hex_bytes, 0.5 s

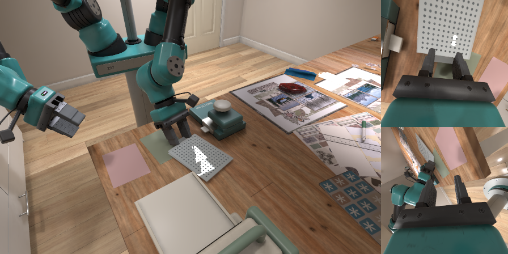R -305 348 434, 78 62 -6, -62 78 5, 41. L -42 440 481, 35 84 -41, -70 -6 -71, 39. Camera 464, -1 64 77, 100 2 0

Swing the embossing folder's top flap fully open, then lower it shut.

8007FF8018008008008FCBA9776A747AF7A59729EA
